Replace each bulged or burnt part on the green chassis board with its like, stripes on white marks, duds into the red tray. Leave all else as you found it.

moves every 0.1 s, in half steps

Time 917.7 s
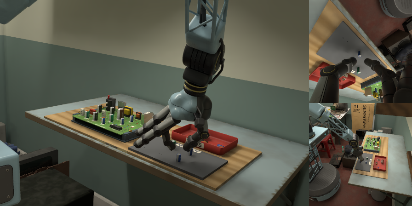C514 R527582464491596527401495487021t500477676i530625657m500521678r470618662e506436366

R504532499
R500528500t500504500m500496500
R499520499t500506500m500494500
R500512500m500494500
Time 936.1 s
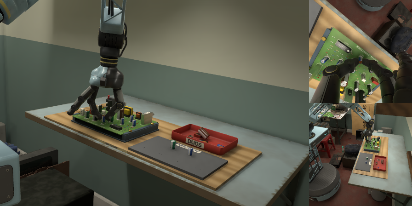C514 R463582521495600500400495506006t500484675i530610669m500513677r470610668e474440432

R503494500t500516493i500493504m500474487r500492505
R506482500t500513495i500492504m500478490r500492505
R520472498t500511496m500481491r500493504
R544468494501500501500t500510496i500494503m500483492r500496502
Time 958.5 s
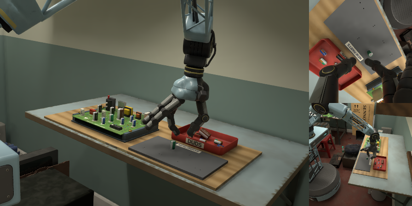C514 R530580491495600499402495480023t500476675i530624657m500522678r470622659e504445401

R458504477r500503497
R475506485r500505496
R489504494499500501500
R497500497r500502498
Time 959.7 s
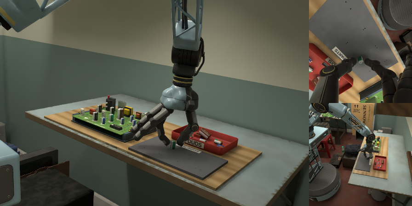C514 R524587487496600499402495480019t500478675i530624657m500520678r470625657e503445402

R500506500t500504500m500495500
Rt500504500m500495500
Rt500504500m500495500
Rt500501500m500497499
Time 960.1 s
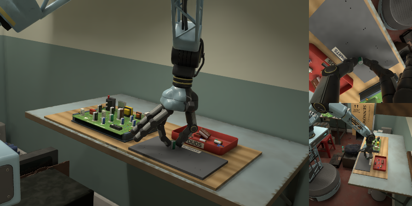C514 R524588487496600499402496480012t500481676i530624657m500517679r470625657e503445402

Rt500505498i500496504m500491496r500495504
Rt500509496i500493506m500484493r500493506
Rt500510496i500493506m500483493r500493506
R500494500t500511496i500492506m500483493r500492506
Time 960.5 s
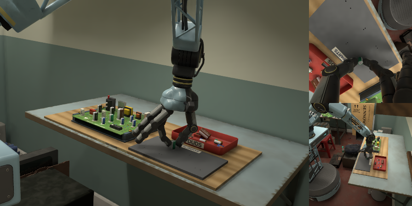C514 R524588487496600499402496480010t500481675i530618663m500515678r470618663e503445402

R500486500i500492506r500492506
R489478505i500492506r500492506
R470478518i500492505r500492505
R449478533i500492505r500492505
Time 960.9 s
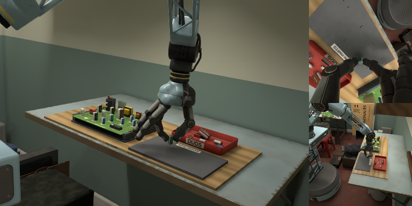C514 R520584490496600499402496480010t500482675i530608670m500515678r470607670e501443402

R429480544i500493504r500493504
R419478551i500493504r500493504
R411480555
R410480556i500496502r500495502
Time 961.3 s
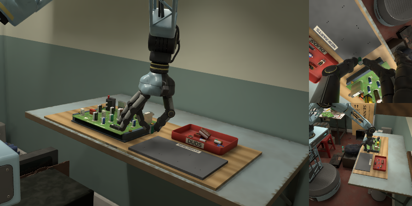C514 R503580500496600499402496480010t500482675i530600674m500515678r470600674e494440409

R409482555
R407480556i500497501r500497501
R407482556r500497501
R409482558i500497501
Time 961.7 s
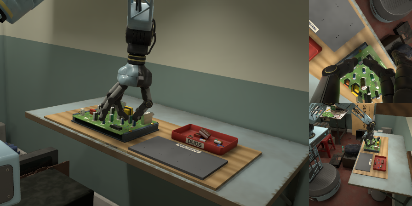C514 R485576511496600499402496480010t500482675i530597675m500515678r470596676e486438418

R409482558
R407480556
R407482556
R409482555e461508543
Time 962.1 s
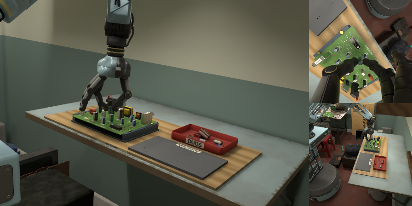C514 R466572522496600499402496480010t500482675i530595676m500515678r470595676e478438427

R407486556e462512545
R414490552e464512543
R427496545e467512540
R447504534e475514532
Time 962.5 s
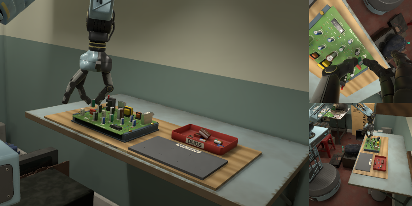C514 R449571532496600499402496480010t500482675i530595676m500515678r470595676e470441435

R464510521e484514524
R480510511e491510514
Re497504506
R499502501501500499500
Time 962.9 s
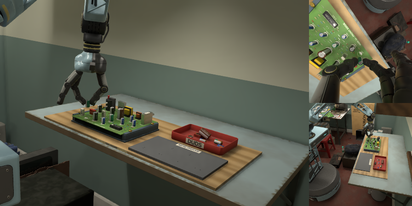C514 R445572534496600499402496480010t500482675i530595676m500515678r470595676e467443439

hold
hold
R501512499
R503524500
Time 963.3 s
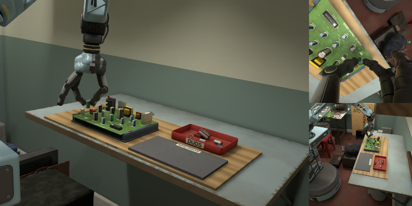C514 R446574534496600499402496480010t500482675i530595676m500515678r470595676e467443439

R500536500
R500536500
R500528497
R500518500
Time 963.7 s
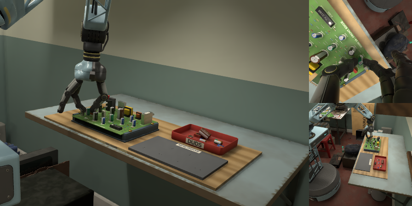C514 R446580534496600499402496480010t500482675i530595676m500515678r470595676e468446441

R500510500
R500508500
R500506500
R500506500
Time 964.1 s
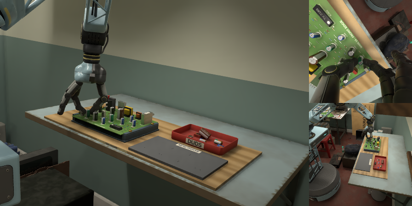C514 R446582534496600499402496480010t500482675i530595676m500515678r470595676e468447442

R500506500
hold
hold
R499500499
R499496499
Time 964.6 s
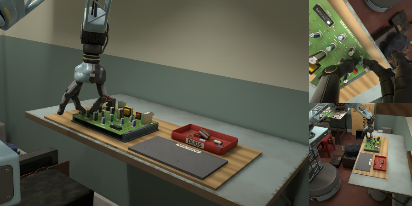C514 R446582534496600499402496480010t500482675i530595676m500515678r470595676e468447442

R497496500
R497498500
R497504500
R500508500
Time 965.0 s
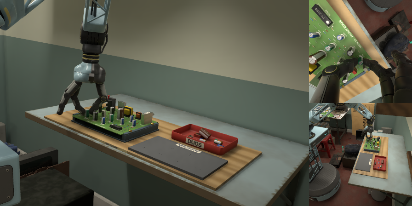C514 R445582534496600499402496480010t500482675i530595676m500515678r470595676e468447442

hold
hold
hold
R500504500t500513494m500480491r500501500
R500510500t500520491i500501499m500469485r500502499
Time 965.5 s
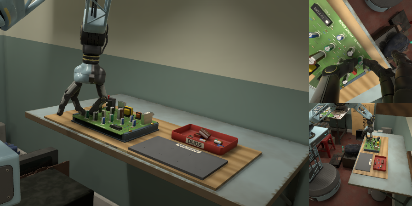C514 R445583535496600499402496480010t500482675i530595676m500515678r470595676e468447443

R500514500t500522490m500467483r500501500
R499518499i500499500m500466482r500499500
Ri500499501
hold
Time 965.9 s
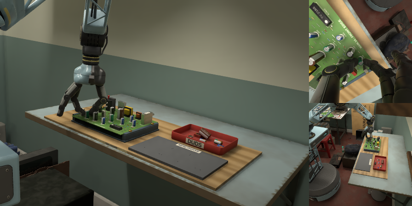C514 R445584534496600500402496480009t500483674i530595676m500515677r470595676e468447443

R500514500
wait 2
R500508500
R500504500
R500500500
R500496500
R500496500
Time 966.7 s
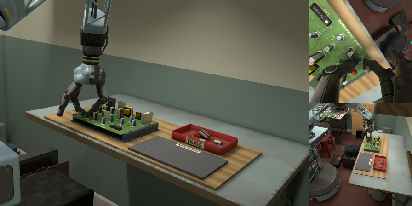C514 R445583534496600499402496480009t500483675i530595676m500515677r470595676e468447443

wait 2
R500498500t500511496m500482493
R500500500t500501500m500499500
Rt500499500m500501500
hold
Rt500499499m500500499
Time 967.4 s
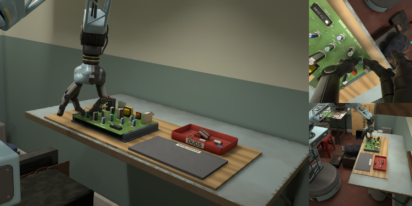C514 R445583534496600499402496480013t500480675i530595676m500517678r470595676e468447443

Ri500502499m500501499r500502499
Rt500496500m500504500
Rt500496500m500504500
Ri500503499r500503499
R500494500t500499500i500515492m500502500r500515492
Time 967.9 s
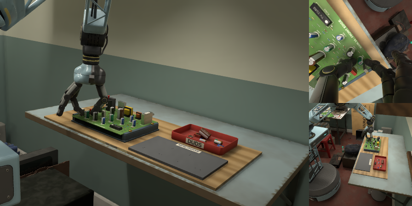C514 R445583534496600499402496480021t500477675i530597675m500521678r470597675e468447443

R500482500i500518489r500520488
R506466500500504500500t500496501i500520487m500505501r500519488
R514458503500512500500t500492501i500514490m500508501r500514490
R528454509499522499500t500489500i500509493m500510500r500508493
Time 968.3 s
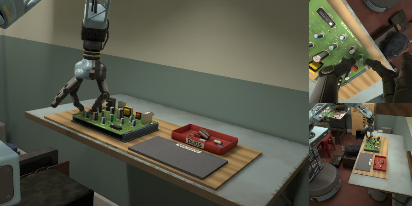C514 R446578535496600500401496484028t500473676i530620661m500525678r470620661e467445440

R541452513499530499500t500488500i500504496m500511500r500505496
R548454515499536499500t500488500i500502498m500512500
R551456515500538497500t500488500i500503497m500512500
R551458515500538497500t500489500i500503497m500510500
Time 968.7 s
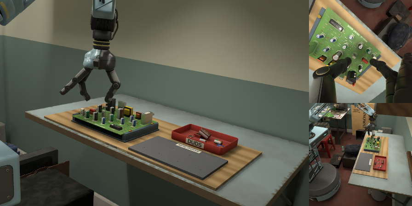C514 R455568538497600500400497507056t500460676i530621660m500539678r470625657e467441438

R548456515500538497500i500505496
R549458514499538499500
R551458515499538499500i500503497
R551458515499538499500
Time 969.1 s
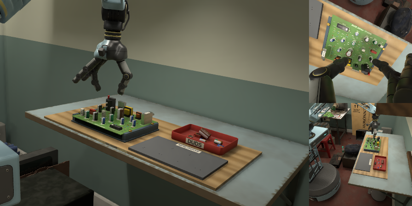C514 R465560541498600500406498533069t500453676i530625657m500545678r470625657e466440437

R551458515500538497500
R545460515500536497500
R539466512499530499500
R530474510499522499500
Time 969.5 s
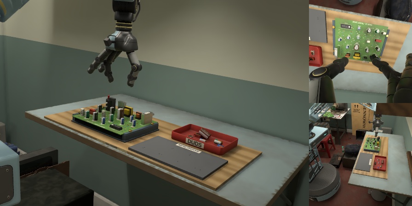C514 R474552544499600500417499556069t500453676i530624657m500545678r470625657e465439437

R523482506499516499500
R513490504500510497500
hold
R501498499
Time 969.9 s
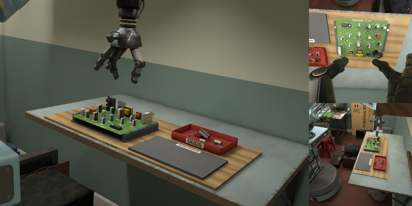C514 R477549545500600500422500562069t500453676i530625657m500545678r470625657e465440438

R501498499500500500500
hold
hold
hold
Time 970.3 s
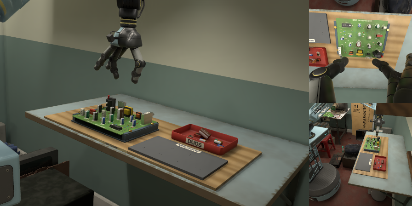C514 R478549545500600500422500562069t500453676i530625657m500545678r470625657e465440437

R499500499
hold
hold
hold
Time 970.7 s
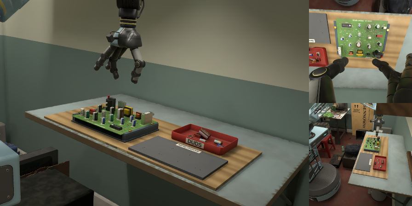C514 R477549545500600500422500562069t500453676i530625657m500545678r470625657e465439437

hold
hold
hold
hold
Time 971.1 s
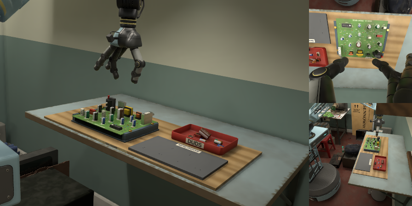C514 R477549545500600500422500562069t500453676i530625657m500545678r470625657e465439437

done
